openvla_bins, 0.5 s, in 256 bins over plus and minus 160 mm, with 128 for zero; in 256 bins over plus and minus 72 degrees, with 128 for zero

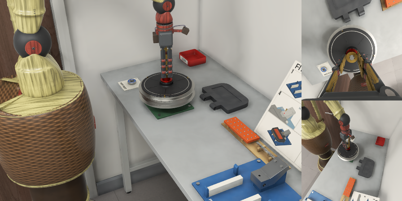R 63 -124 1534, 5 85 53, 7 53 -85, 40. Base. Camera 874, -5 -85 -53

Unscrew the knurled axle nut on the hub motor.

128 128 128 128 125 126 107 128 128 128
